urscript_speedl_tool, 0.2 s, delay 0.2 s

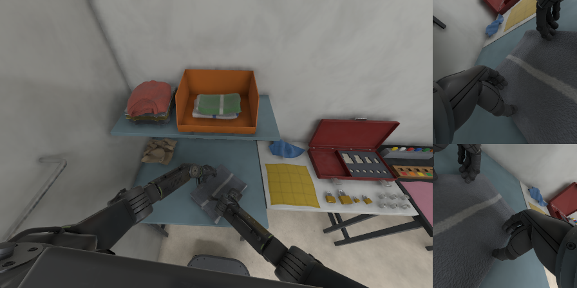R 75 797 292, 0 100 0, 52 0 86, 46, tips 12 10 105, 18 68 105, 3 69 106, -11 69 102, -23 71 92. L -37 796 406, 0 100 1, -80 1 -60, 45, tips 13 -10 104, 18 -69 105, 3 -68 106, -10 -69 102, -24 -70 92. Base. Head 7 50. Camera 1605, 0 77 64, 100 0 0

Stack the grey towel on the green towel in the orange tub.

speedl(in_tool([0.011, 0.002, 0.021, 0.00, 0.00, 0.04]), a=5) # right
rq_move(109) # right
set_thumb([0.000, 0.000, 0.000]) # right
set_index([0.000, 0.000, 0.000]) # right
set_middle([0.000, 0.000, 0.000]) # right
set_ring([0.000, 0.000, 0.000]) # right
set_little([0.000, 0.000, 0.000]) # right
speedl(in_tool([0.002, 0.004, 0.023, -0.03, 0.01, 0.00]), a=5) # left
rq_move(111) # left
set_thumb([0.000, 0.000, 0.000]) # left
set_index([0.000, 0.000, 0.000]) # left
set_middle([0.000, 0.000, 0.000]) # left
set_ring([0.000, 0.000, 0.000]) # left
set_little([0.000, 0.000, 0.000]) # left
set_base([0.000, 0.000, 0.00])
set_head([0.00, 0.00])
